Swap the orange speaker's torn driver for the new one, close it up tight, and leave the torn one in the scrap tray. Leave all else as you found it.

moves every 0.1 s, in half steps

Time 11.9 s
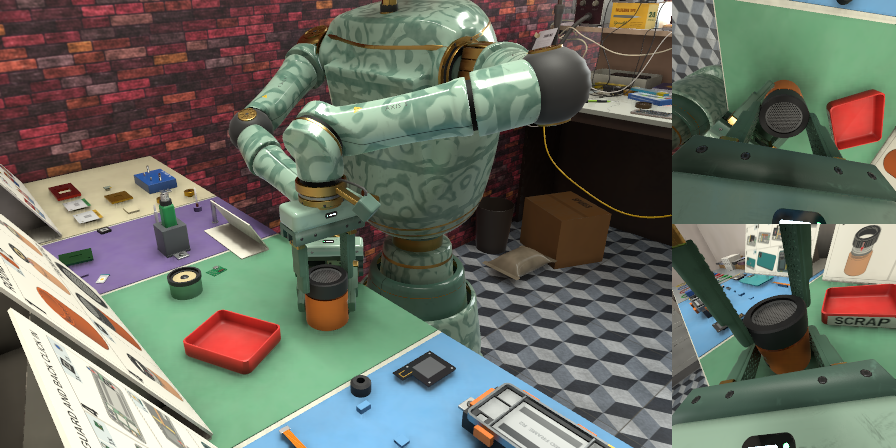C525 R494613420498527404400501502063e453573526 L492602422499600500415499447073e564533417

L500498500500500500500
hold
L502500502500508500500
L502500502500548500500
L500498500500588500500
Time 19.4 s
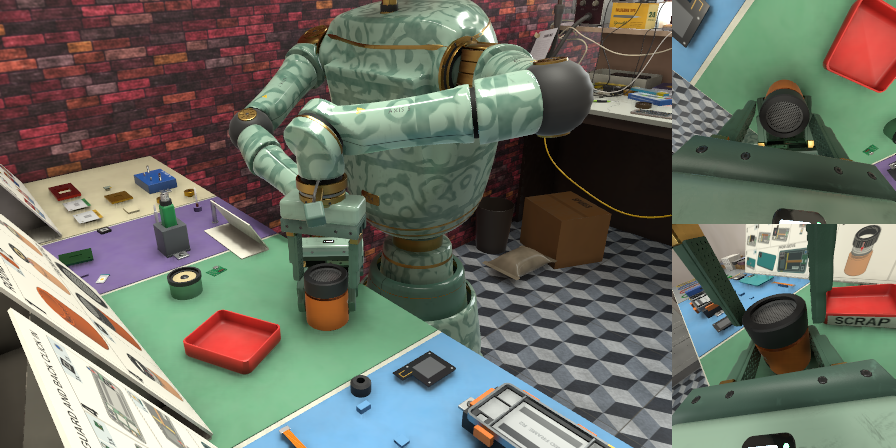C525 R494613420498527404400501502063e453573526 L493602422499600500405499530075e565537416

L500500500500610500500
L500498500500612498500
L500498502500610498500
L500500502500610500500
L500500500500612500500
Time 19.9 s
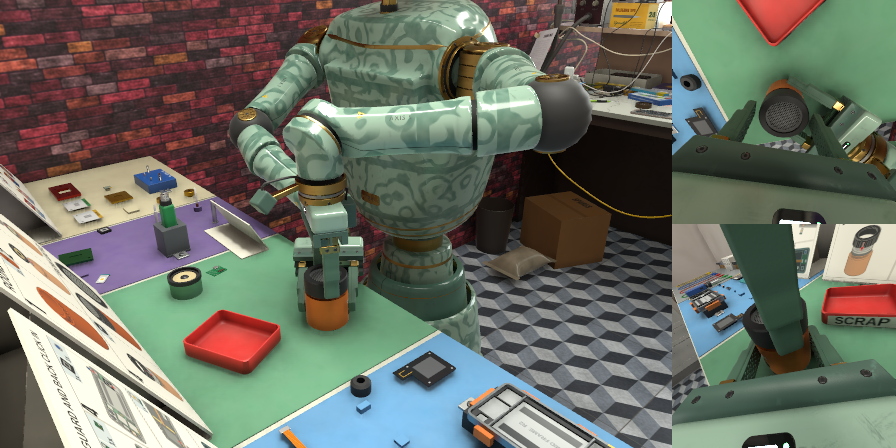C525 R494613420498527404400501502063e453573526 L492602422499600500489500599075e565542416

L502500500500610500500e500510500
L502498502500610500500
L500498502498610500500
L500500500498610500500
L500500500500612500500
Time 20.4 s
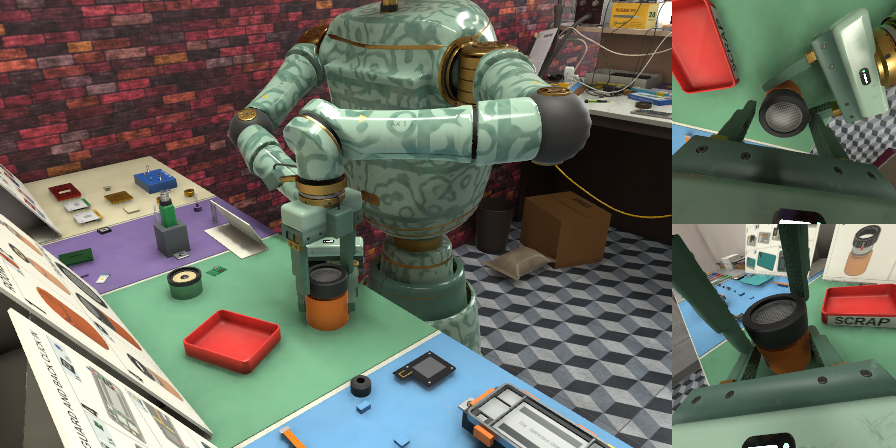C525 R494613420498527404400501502063e453573526 L492602422499600500580501560075e565546416

L502498502500610500500
L500498502500610500500
L500500502500610498500
L500500500500610498500
L500500500500610500500
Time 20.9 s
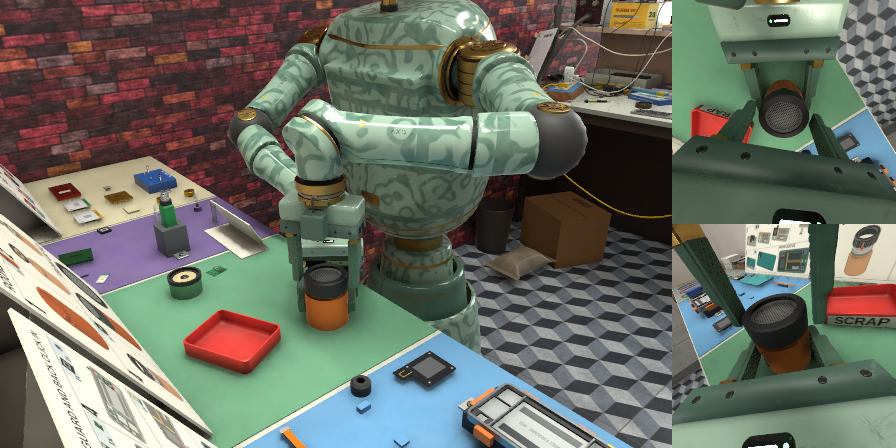C525 R494613420498527404400501502063e453573526 L493602422500600500592500461075e565550416

L502500502500612500500
L500498502500612500500
L500498502500610500500
L500500502500610500500
L500500500500602500500
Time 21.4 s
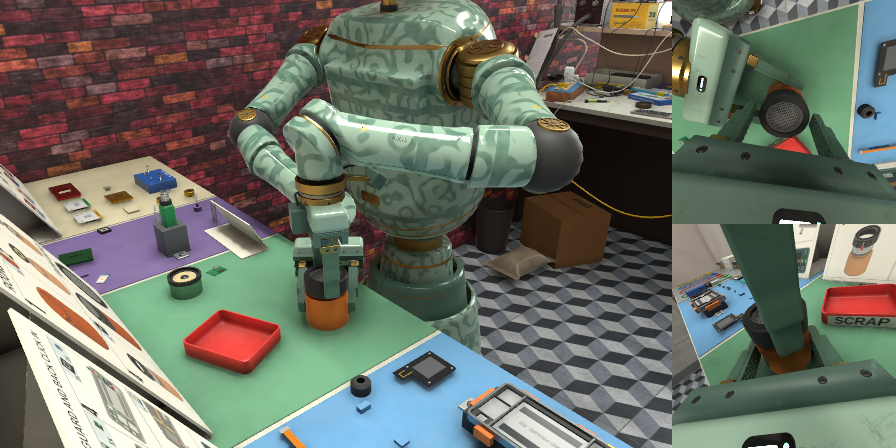C525 R494613420498527404400501502063e453573526 L493602422500600500522500402075e565556417

L500498500500564500500
L502498500500524500500
hold
hold
L500500502500498500460
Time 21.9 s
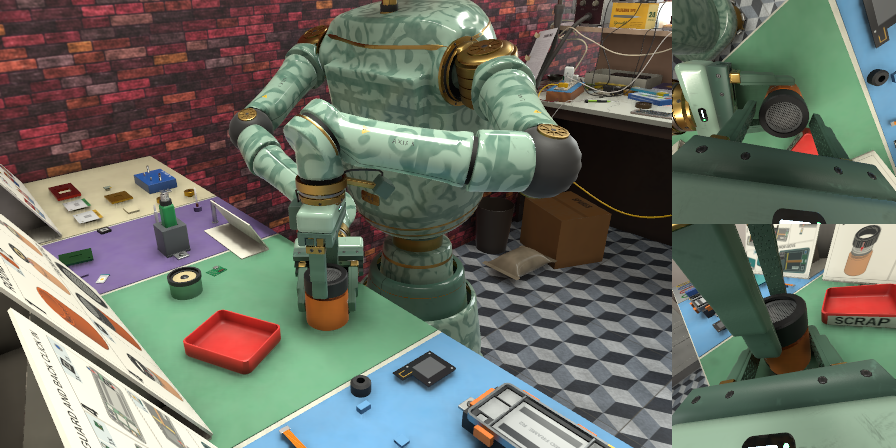C525 R494613420498527404400501502063e453573526 L493602422499600500483500402075e565557417

L500500502500498500460
L500498502500500500460
L500498502500500500490
L500498502500492500490
L500498502500454500490
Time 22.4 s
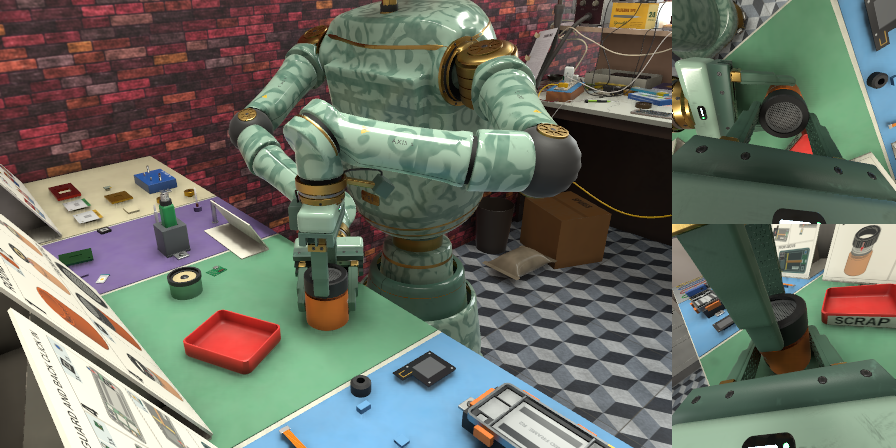C525 R494613420498527404400501502063e453573526 L493602422500600500485499401062e565557417

L500498502500412502500
L500498500500392502500
L500498500500390500500
L500498500500390500500
L500498500498388502500
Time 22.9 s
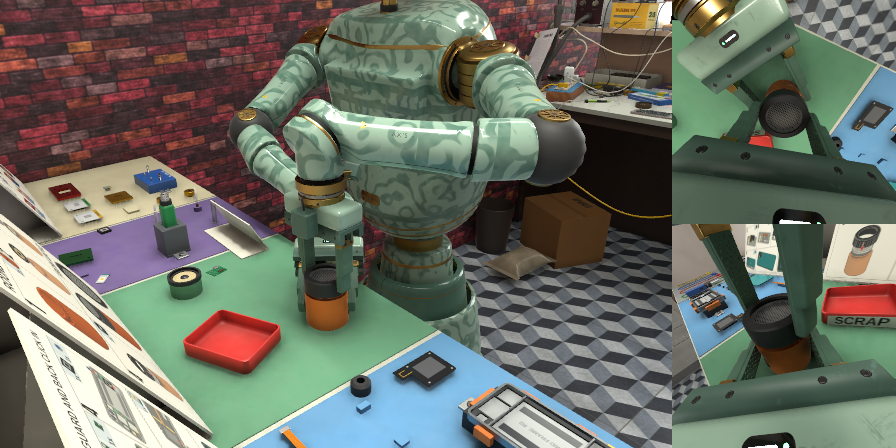C525 R494613420498527404400501502063e453573526 L493602422499600500578500438062e565552416

L500498500498388500500
L500498500500390500500
L500498500500390502500
L500498500500390500500e502476498
L500498500500390500500
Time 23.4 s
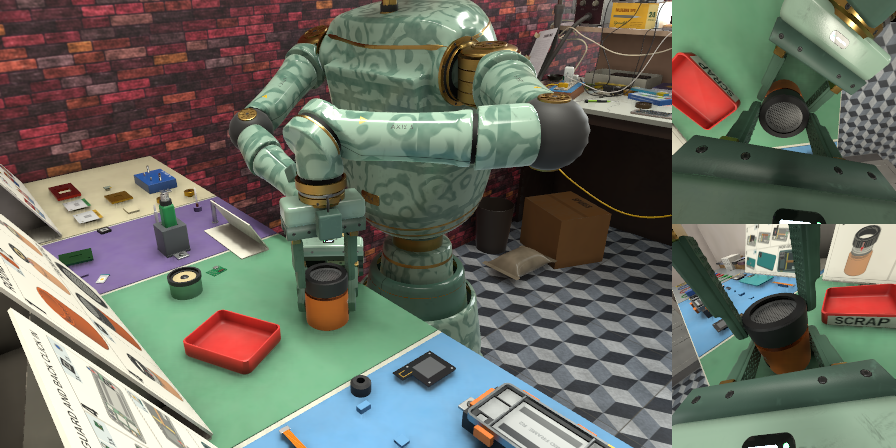C525 R494613420498527404400501502063e453573526 L492602422499600500593500537062e565547416

L500498500500390500500
L502498500498388502500
L502498500498388500500
R500500500 L500498500500390500500
L500498500500390500500
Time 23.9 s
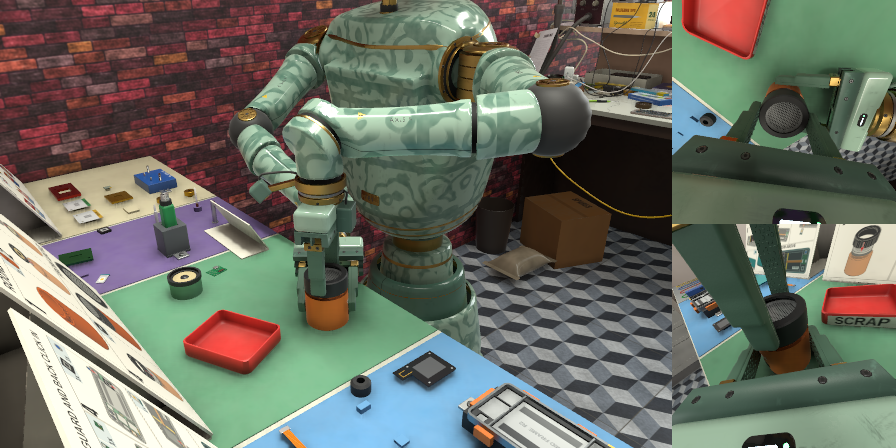C525 R494613420498527404400501502063e453573526 L492602422499600500515500599062e565543416

L502498500498390502500
L502498500498390502500
L502498500500388500500
L500498500500388500500
L500498500500390500500
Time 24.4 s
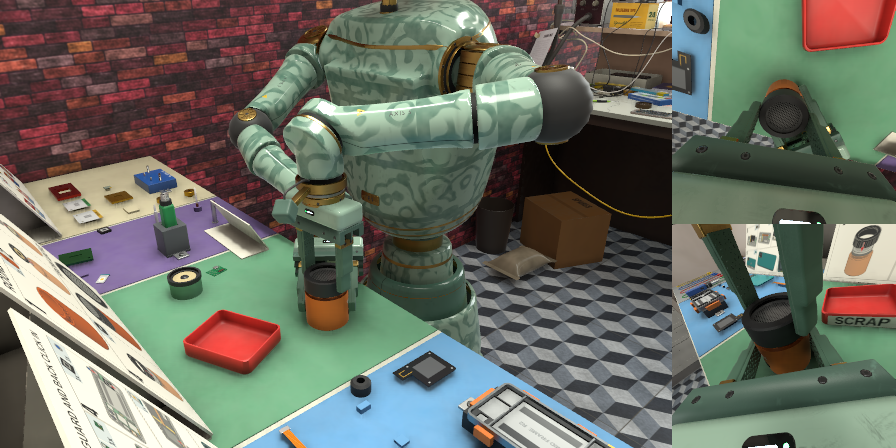C525 R494613420499527404400501502063e453573526 L492601422499600500422499562062e565538416

L502498500498390500500e498478502
L502498500498390500500
L502498500500388500500
L502498500500388500500
L500498502500398500500
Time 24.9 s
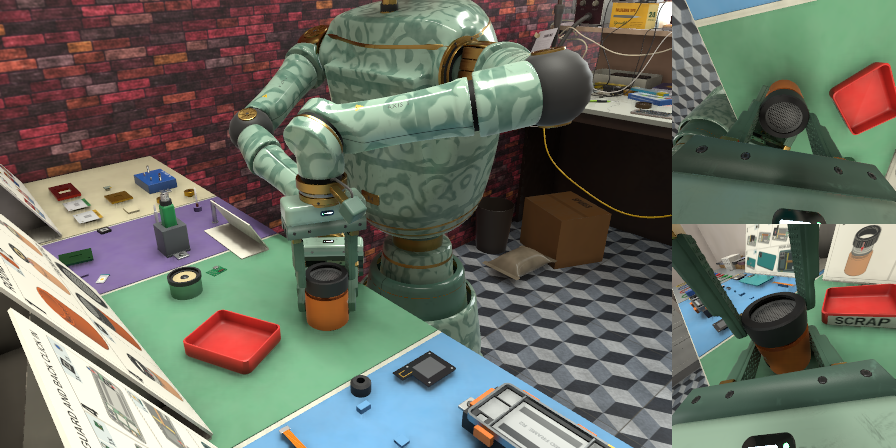C525 R494613420498527404400501502063e453573526 L493601422499600500407499464062e564533416

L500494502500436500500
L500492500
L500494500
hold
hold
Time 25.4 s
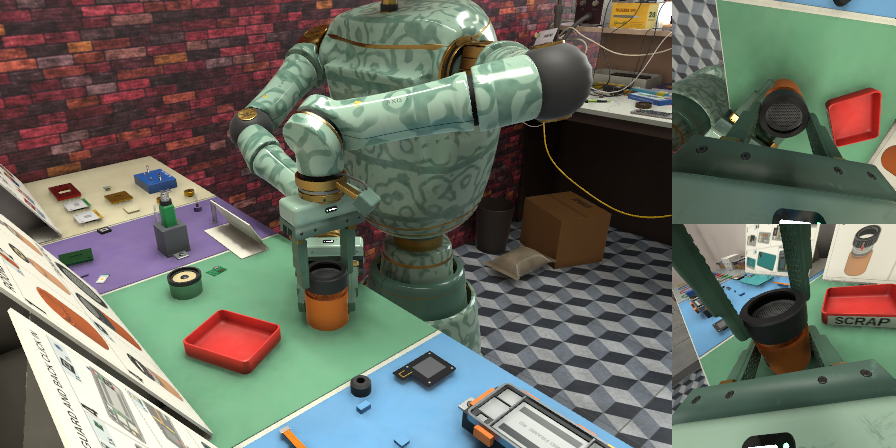C525 R494613420498527404400501502063e453573526 L492600422499600500415499448062e564532417

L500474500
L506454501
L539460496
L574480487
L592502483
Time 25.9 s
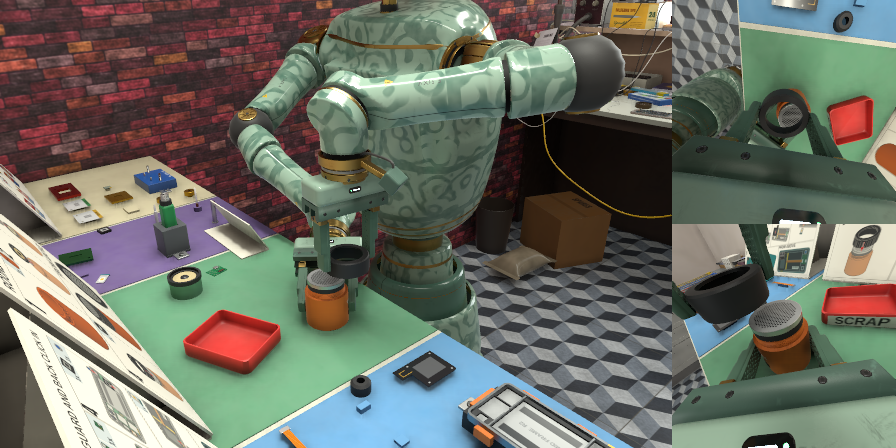C525 R494613420498527404400501502063e453573526 L503593420498600500415498448063e573530417

L592524485
L571556491
L549578495
L524576496
L508564499
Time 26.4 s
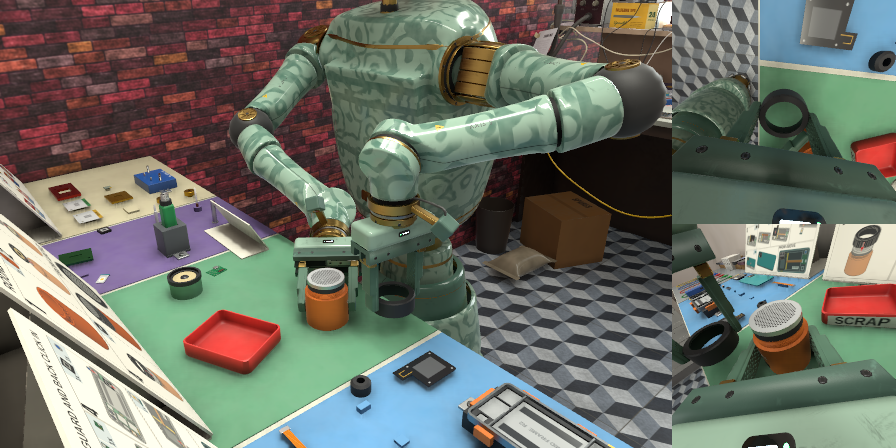C525 R494613420498527404400501502063e453573526 L517610418500600500415500448062e588538419

L502546500e494506497
L502530500
L500516500
L500510502
hold
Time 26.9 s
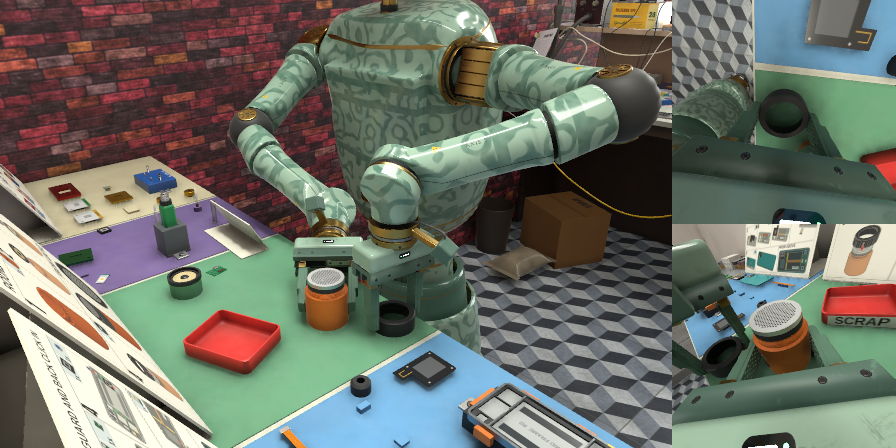C525 R494613420498527404400501502063e453573526 L517616418499600500415499448062e586540419

hold
L500500500500500500513
hold
hold
hold
L502496502
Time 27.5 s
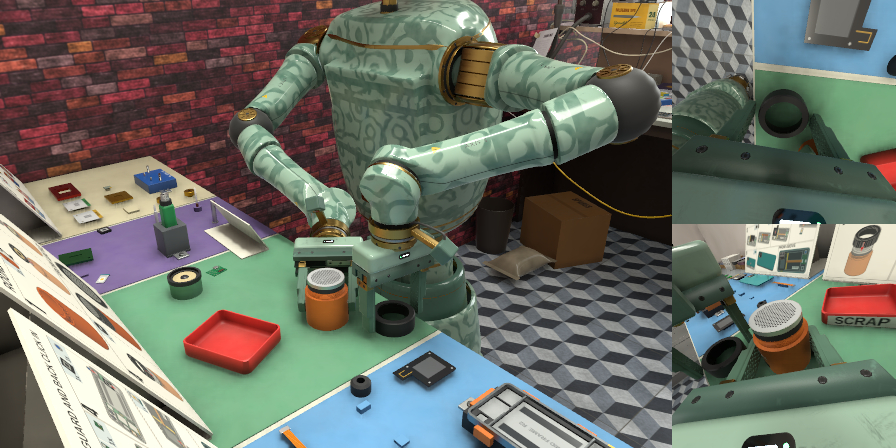C525 R494613420498527404400501502063e453573526 L517616418499600500415499448075e586540419

L502482502
L500462500
L498438500
L496424500
L478424504
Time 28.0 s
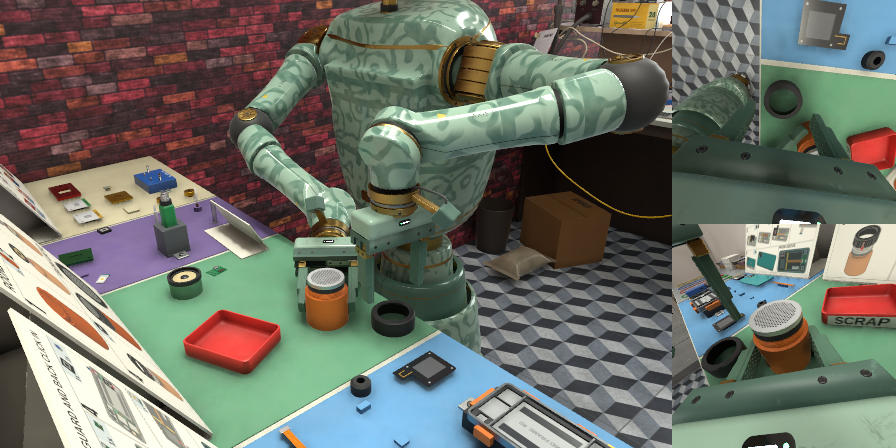C525 R494613420498527404400501502063e453573526 L516602418499600500415499448075e589537420

L457436508
L435460512
L422484515
L422502515
L434512514
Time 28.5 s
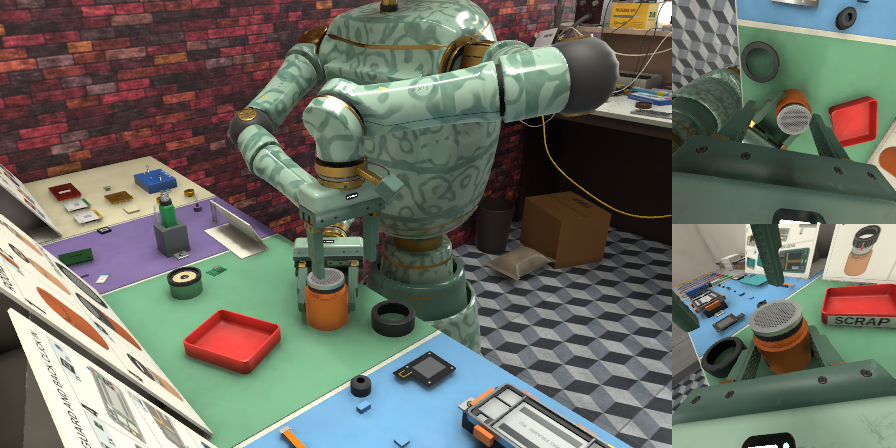C525 R494613420498527404400501502063e453573526 L498596421500600500415500448075e571530417

L455518510
L473522506
L488518501
L498512500
L500506500
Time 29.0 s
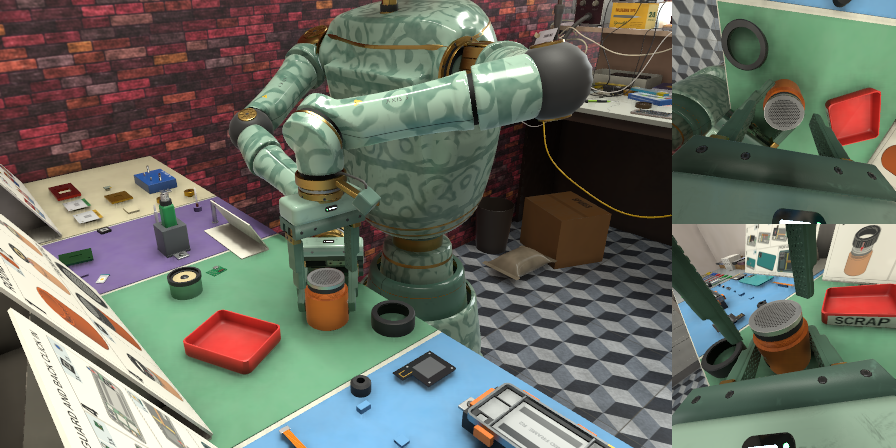C525 R494613420498527404400501502063e453573526 L493600422500600500415500448075e564531417

L500504502
hold
hold
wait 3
L500500500500498500460
L500500500500498500460
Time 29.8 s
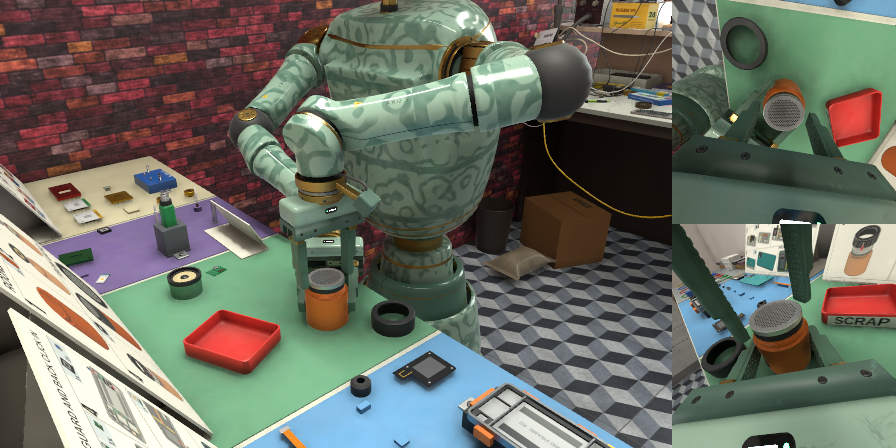C525 R494613420498527404400501502063e453573526 L492601422499600500415499447053e564532417

L502500500498500500460
L502498500498500500490
L500494500500500500490
L500484500500500500490
L500476482
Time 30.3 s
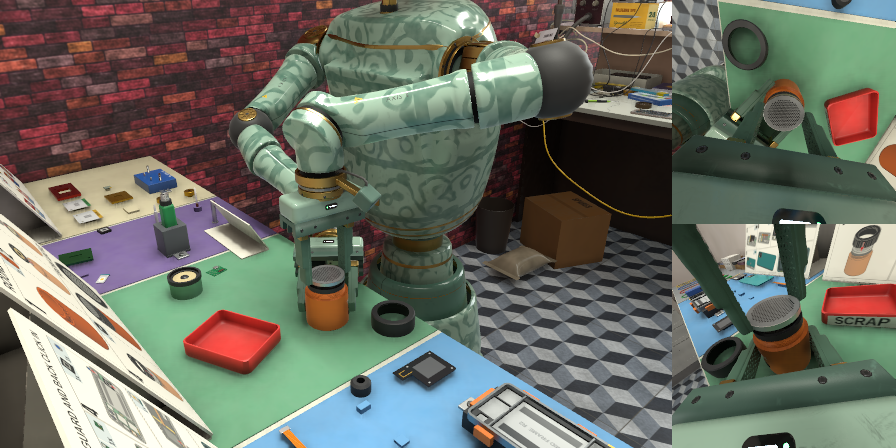C525 R494613420498527404400501502063e453573526 L493599422499600499415499447053e564531417

L497474447
L496484417
L495502405
L496532413
L496564435
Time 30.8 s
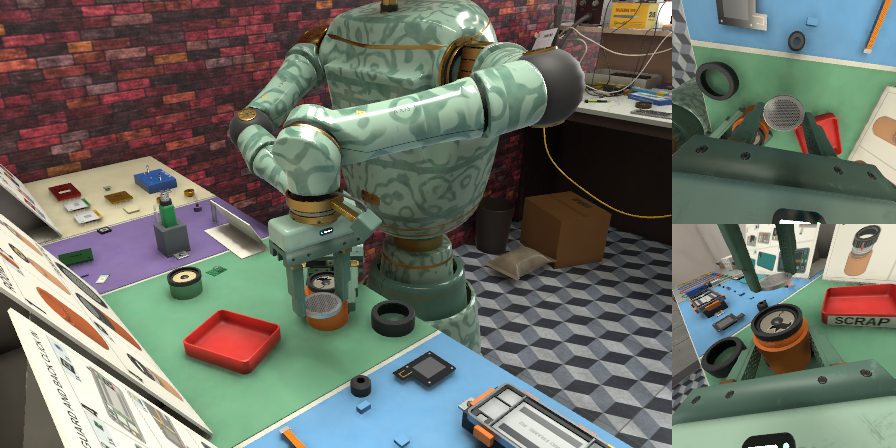C525 R494613420498527404400501502063e453573526 L491601400500600500415500447053e562533417

L500578462
L500572484e488528499
L500556498
L500538502
L502524502
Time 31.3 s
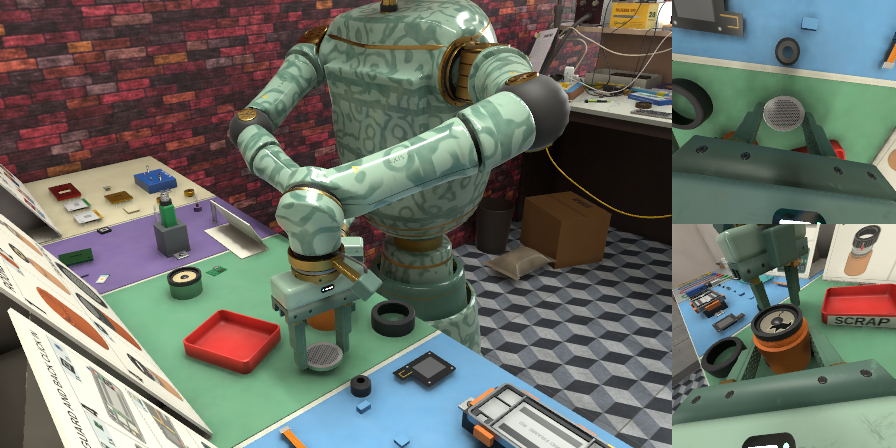C525 R494613420498527404400501502063e453573526 L491616397499600499415499447053e558541416

L500514502
L500508502
L500502500
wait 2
L500502500500502500519
hold
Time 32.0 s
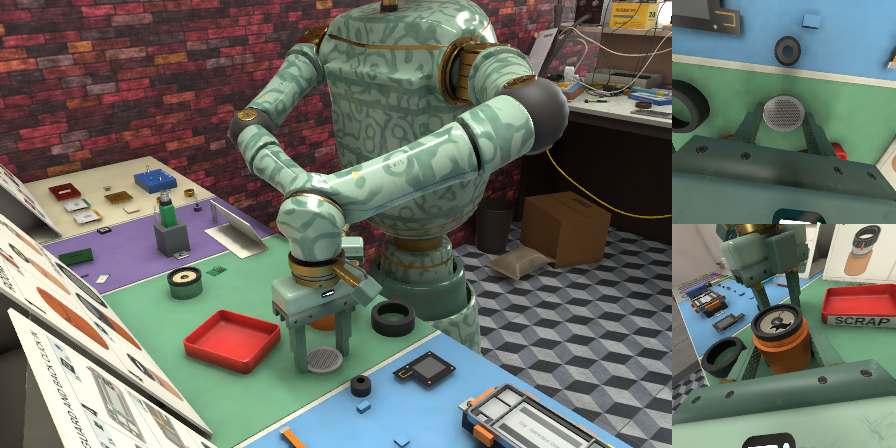C525 R494613420498527404400501502063e453573526 L491618397499600499415499448064e558542416

L500500500500500500500
hold
L502488502
L500474502
L500450500
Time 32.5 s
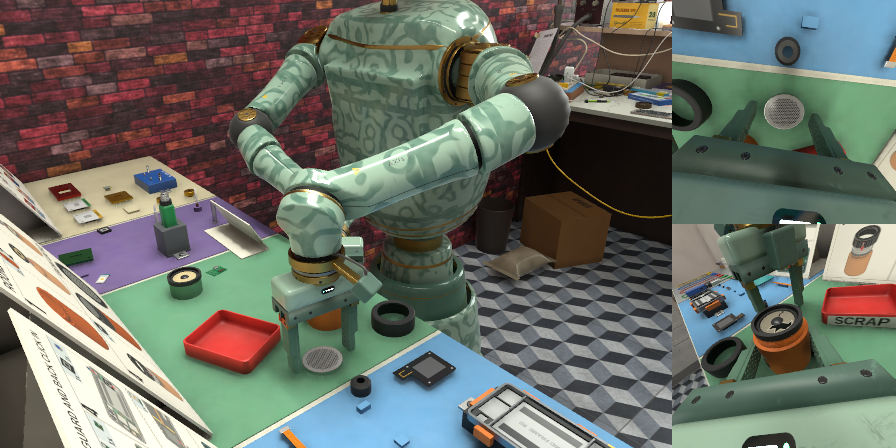C525 R494613420498527404400501502063e453573526 L491615397499600499415499448072e559541416

L500424500
L501414512
L503420536
L504442563
L504470583
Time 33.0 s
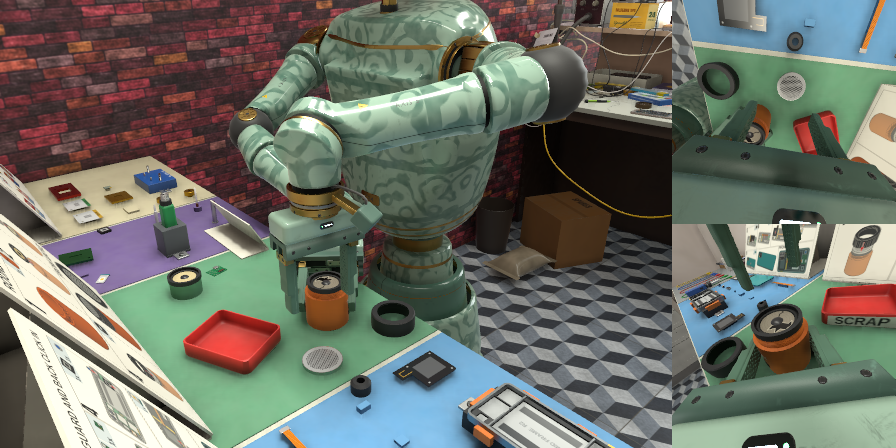C525 R494613420498527404400501502063e453573526 L492596404499600499415498448072e563532417

L504496585
L503514577
L503524557
L503528534502500500500
L502524518
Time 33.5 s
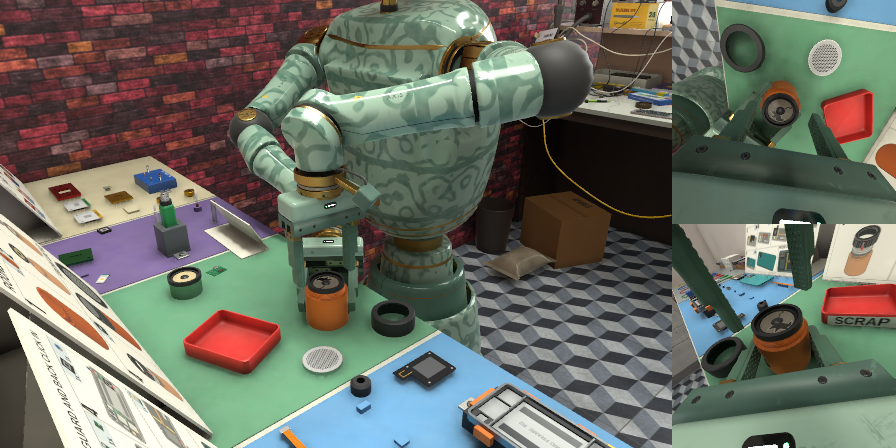C525 R494613420498527404400501502063e453573526 L492599421499600499415499448072e564531417

L501516508
L502510502
L502506502
hold
L500500500
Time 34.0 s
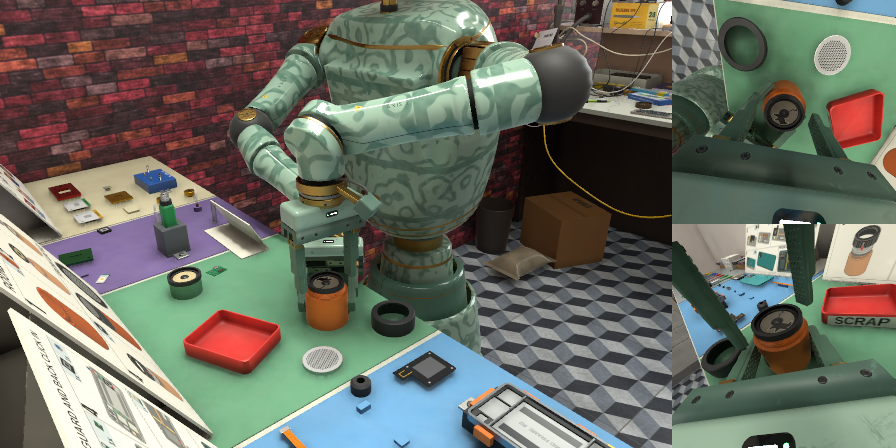C525 R494613420498527404400501502063e453573526 L493602422499600499415499448072e564532417

L500500500
hold
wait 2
L500498500500500500460
L500498500500500500460
L500500502500500500460
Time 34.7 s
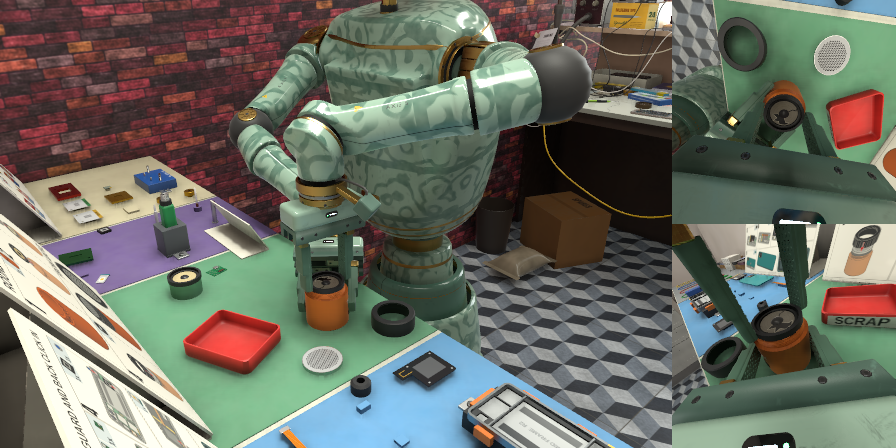C525 R494613420498527404400501502063e453573526 L493602422499600499415499448054e564533417

L500500502500500500490
L500488502500500500490
L500468500500500500490
L492450495
L475442488
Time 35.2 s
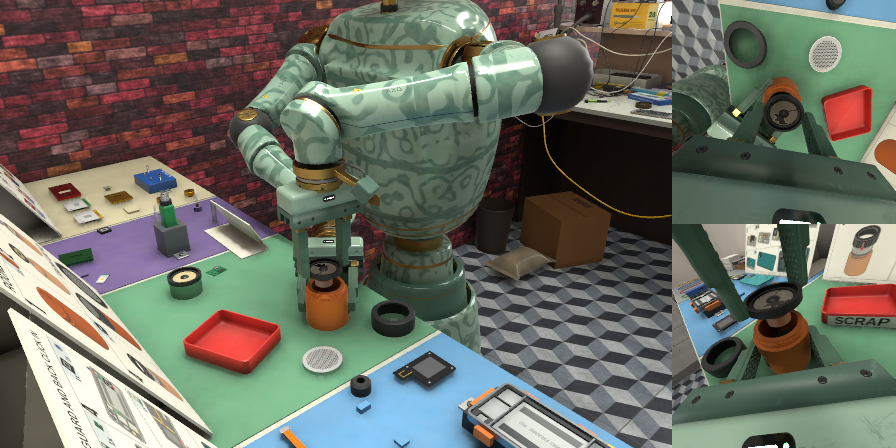C525 R494613420498527404400501502063e453573526 L492596422499600499415499448054e564530417

L454454478
L435476468
L423492463
L421498462
L423504463
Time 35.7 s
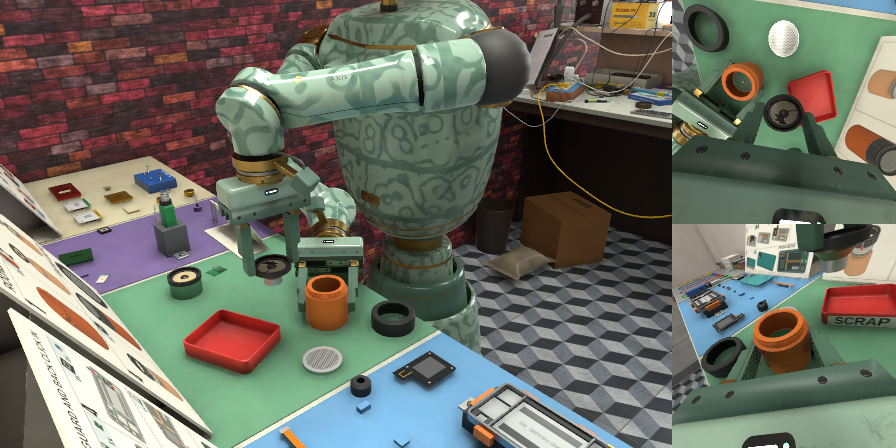C525 R494613420498527404400501502063e453573526 L475590413500600500415500448054e546528420

L425516463
L435532468
L452548475
L471548485
L489538493
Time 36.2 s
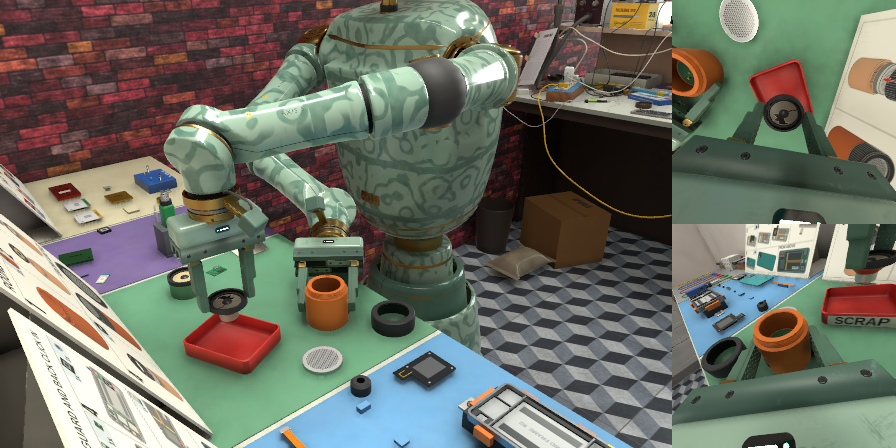C525 R494613420498527404400501502063e453573526 L459600406500600500415500448054e529536425

L498524498
L500512500
L500504502
L500502500
hold
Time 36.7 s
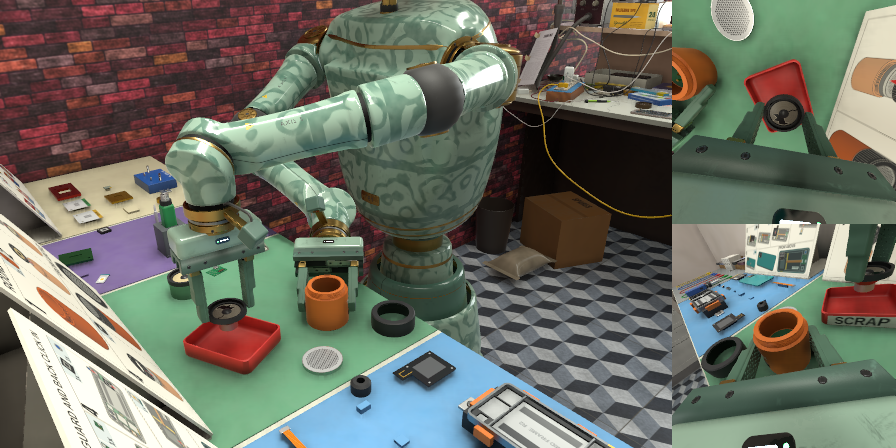C525 R494613420498527404400501502063e453573526 L459603406499600500415499448054e528538425

hold
hold
L502518502
L502536502e496512502
L500536500
L500526500
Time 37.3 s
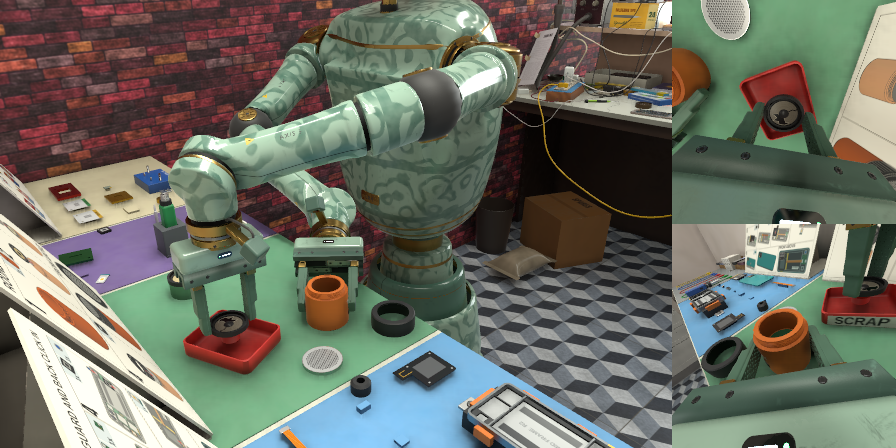C525 R494613420498527404400501502063e453573526 L459608406499600500415499448054e528540426

L502518502
L500510502
L500504500
hold
hold
L502502500500500500518
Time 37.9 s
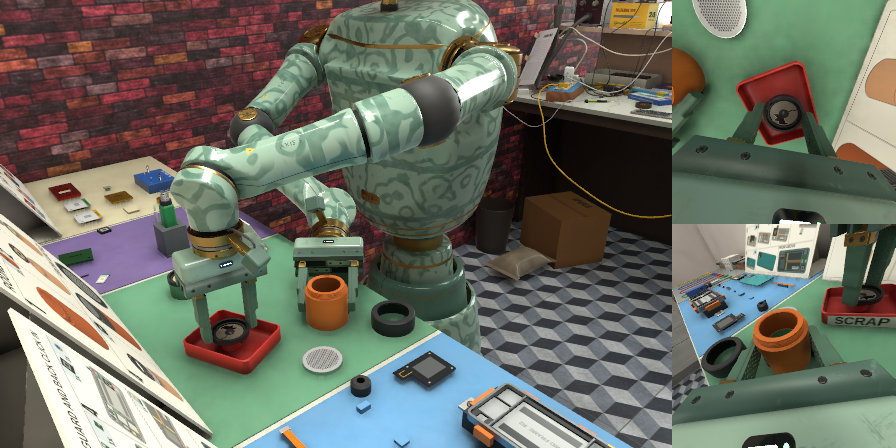C525 R494613420498527404400501502063e453573526 L459611406499600500415499448054e527542426

hold
hold
L500498500
L500488500
L500474500
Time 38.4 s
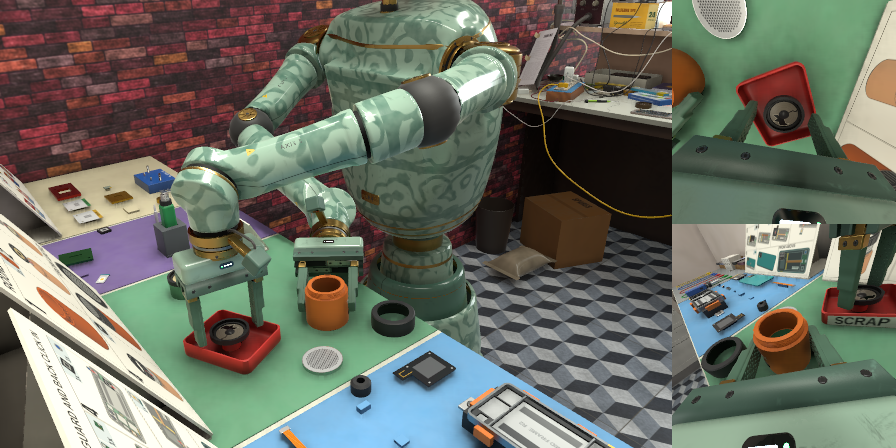C525 R494613420498527404400501502063e453573526 L459611406499600500415499448072e528541426

L488466519
L467468549
L451476576
L442488587
L439496591
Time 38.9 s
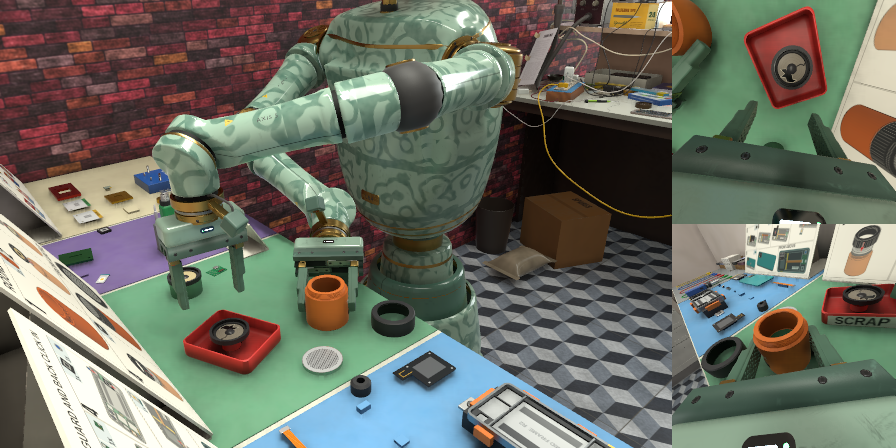C525 R494613420498527404400501502063e453573526 L450604420499600500415499448072e521537430

L439498593
L444500585
L453502572
L467504553
L476504538
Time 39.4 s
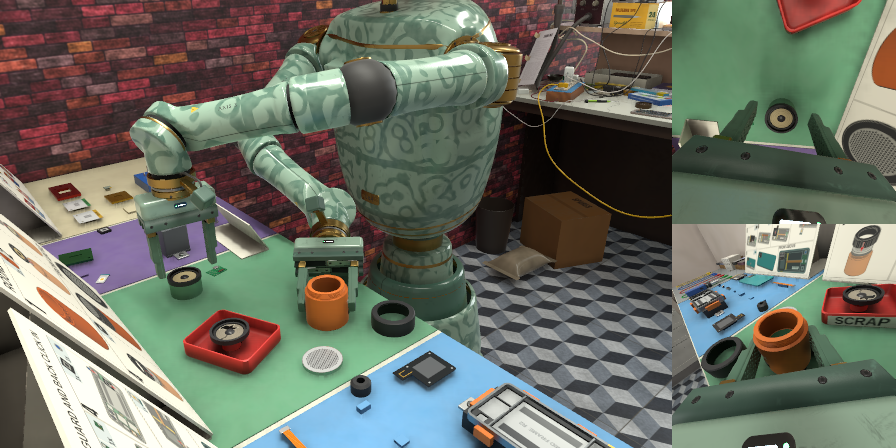C525 R494613420498527404400501502063e453573526 L436605441500600500415500448072e508538441

L484504523
L491504513
L497504508
L500502504
hold
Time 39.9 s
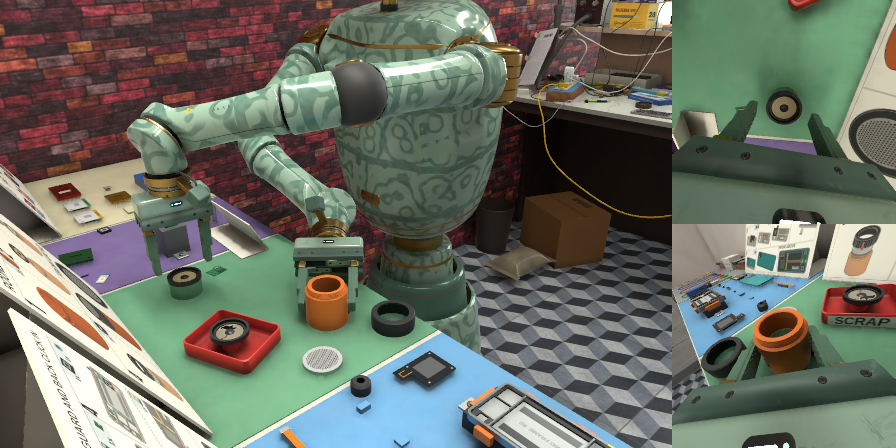C525 R494613420498527404400501502063e453573526 L434606444500600500415500448072e505539444

L500500500
Le500492502
hold
hold
hold
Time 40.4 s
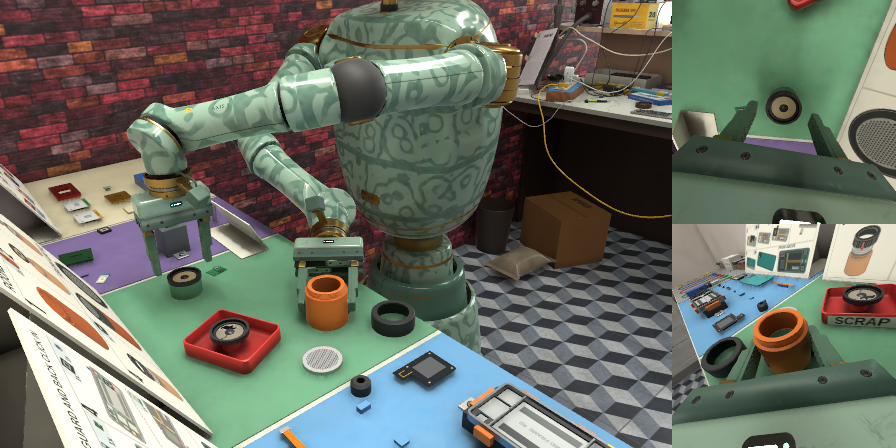C525 R494613420498527404400501502063e453573526 L433606444499600500415499448072e505538444

L500506502
L498512504
L498520504
L500524502
L500518500
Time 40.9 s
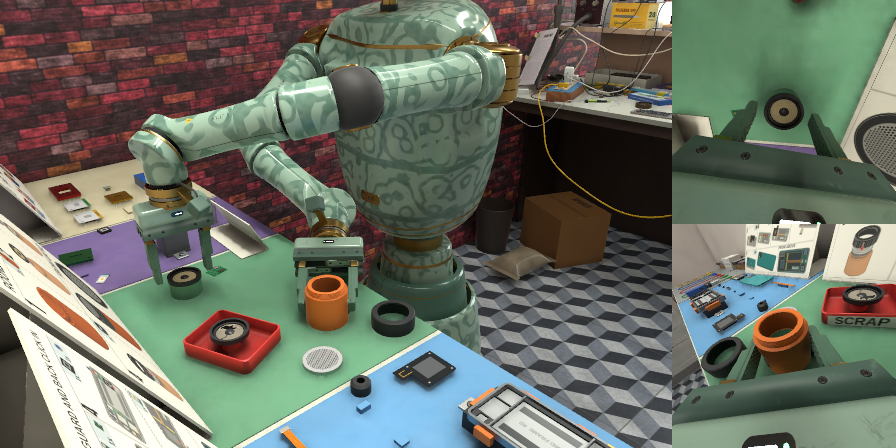C525 R494613420498527404400501502063e453573526 L433611445500600500415500448072e504541445

L500510500
hold
hold
hold
L500500500498500500460
L500500500498500500460
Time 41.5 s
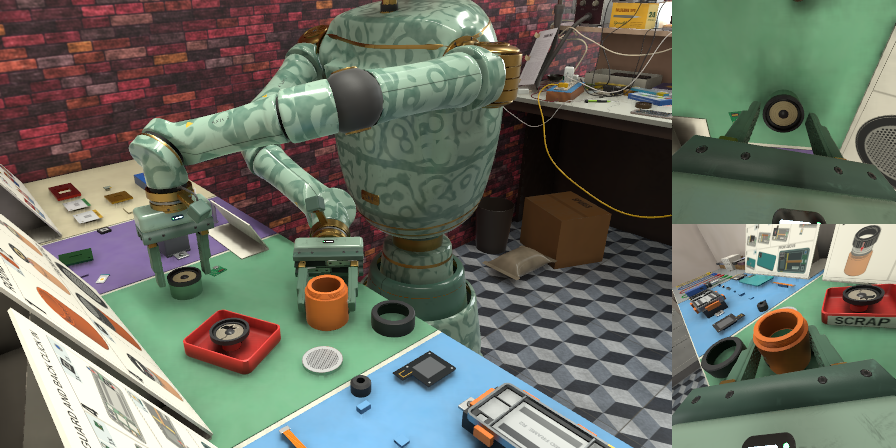C525 R494613420498527404400501502063e453573526 L433612445500600499415499448053e504542445

L500498502500500500460
L502498500500500500490
L502486500500500500490
L500464500500500502490
L502440500
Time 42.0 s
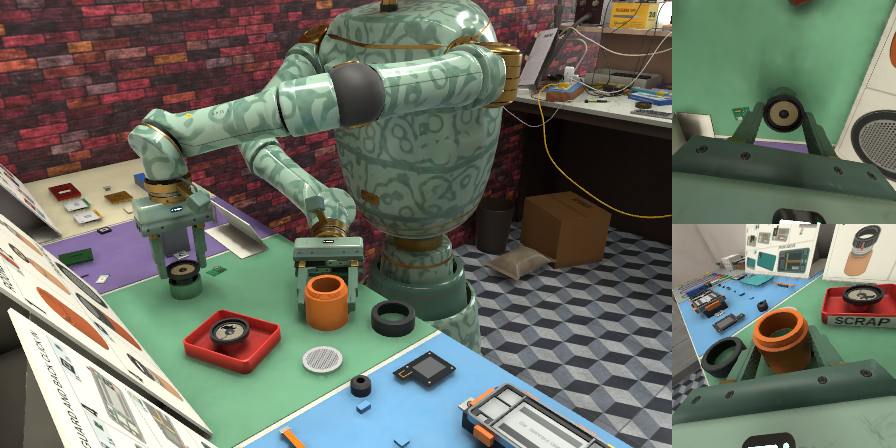C525 R494613420498527404400501502063e453573526 L433607445499600499415499448054e505540444

L504416500
L525416490
L556438479
L581464469
L594482467
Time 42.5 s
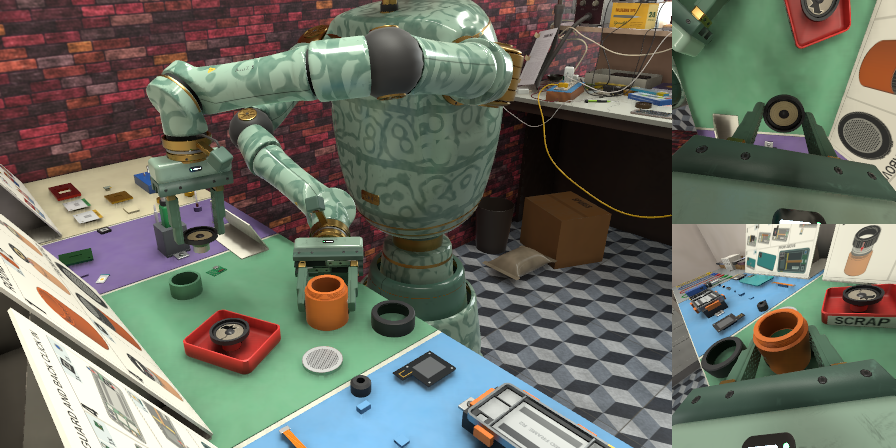C525 R494613420498527404400501502063e453573526 L446591440498600499415497448054e516528435

L598494465
L598500465
L598500465
L598500465
L598500465
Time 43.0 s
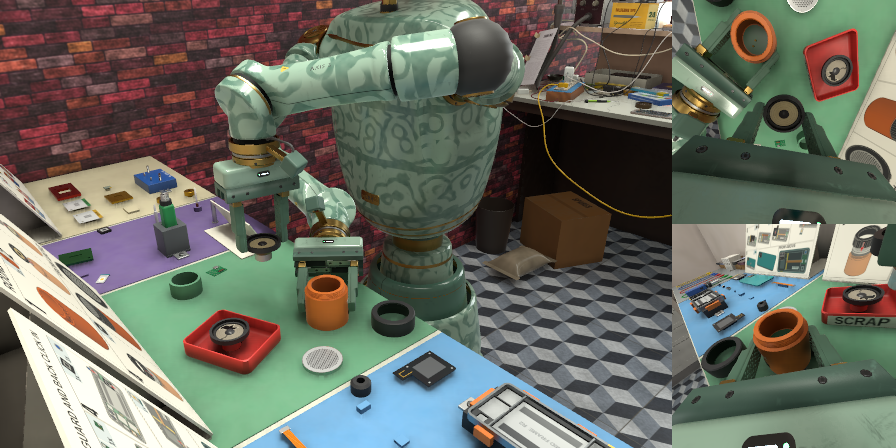C525 R494613420498527404400501502063e453573526 L472590430498600499415498448054e542525422

L598502465502500496500
L589506468
L577514473
L558520481
L533522489
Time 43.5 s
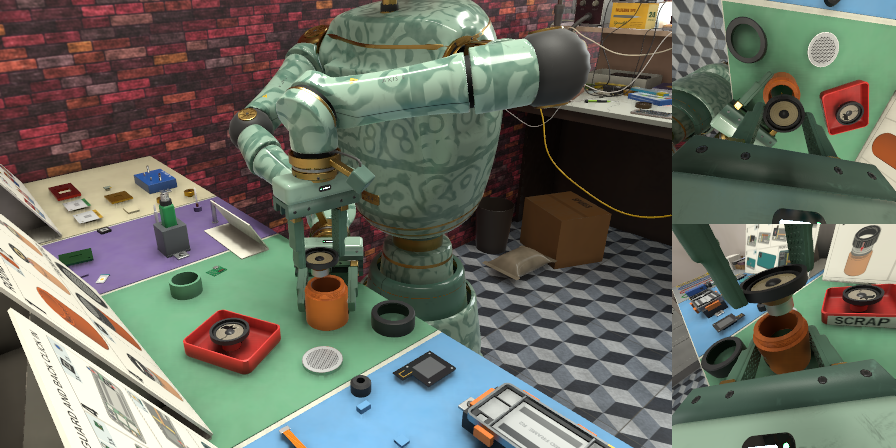C525 R494613420498527404400501502063e453573526 L491593423499600500415499448054e563528417

L514518495
L506512499
hold
hold
hold
L500506500
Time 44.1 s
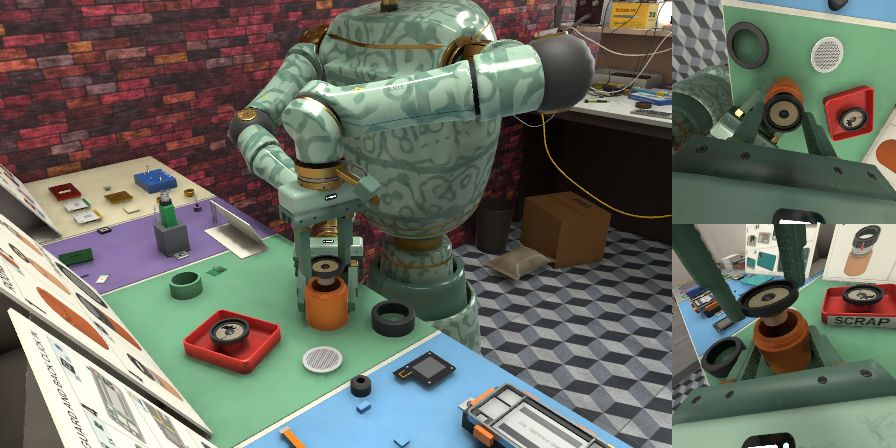C525 R494613420498527404400501502063e453573526 L493596422499600500415499448054e564529417

L500514502
L500524502
L500532502
L500524500
L500512500
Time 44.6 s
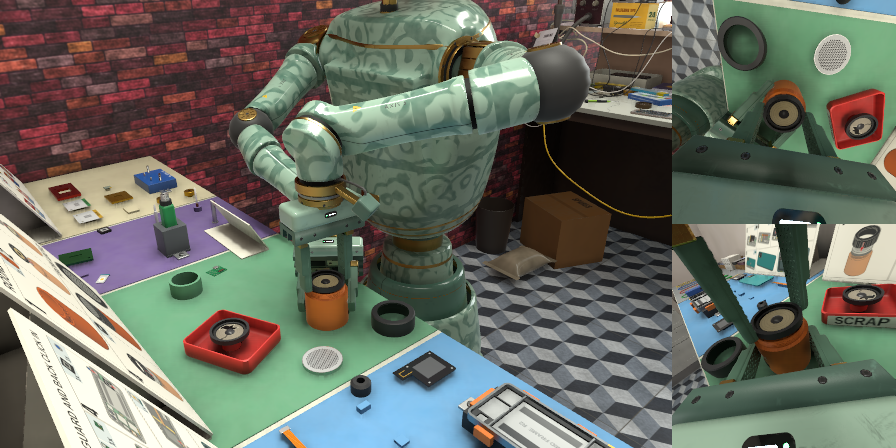C525 R494613420498527404400501502063e453573526 L492602422500600500415499448054e563532417

hold
L502502500
hold
hold
L500502500500500500522
hold
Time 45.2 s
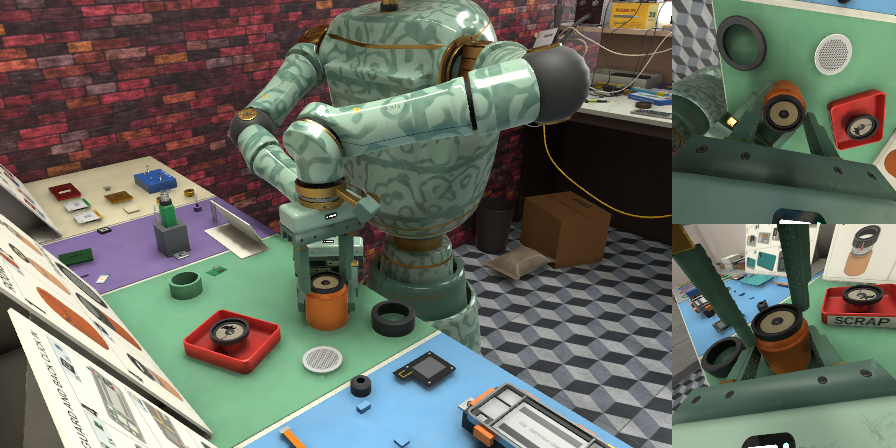C525 R494613420498527404400501502063e453573526 L492603422500600500415499448073e563532417

hold
hold
L502490502
L502476502
L500468480
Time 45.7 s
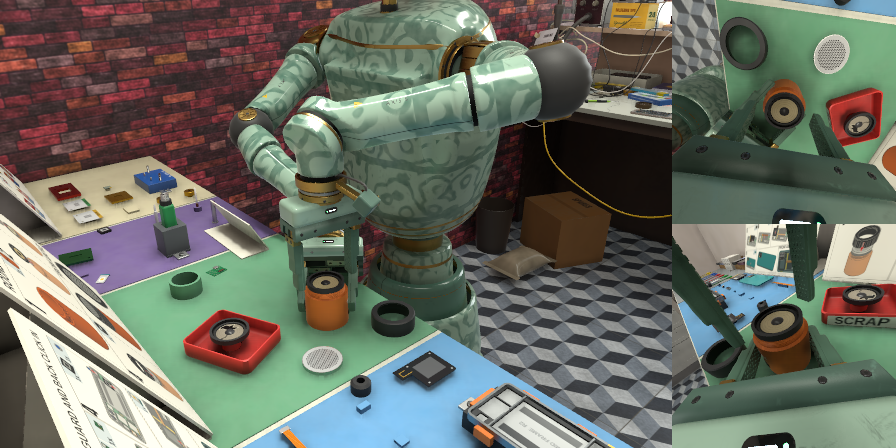C525 R494613420498527404400501502063e453573526 L492600422499600500415499448076e564532417

L497470443
L496482415
L495502403
L496524415
L500544440
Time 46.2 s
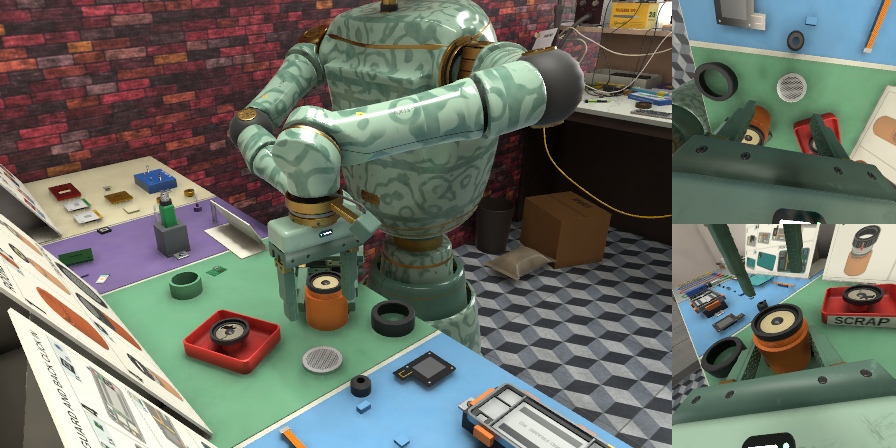C525 R494613420498527404400501502063e453573526 L491600400500600500415500448076e562533417

L501548466
L500540484
L498528496
L500518498
L502510500
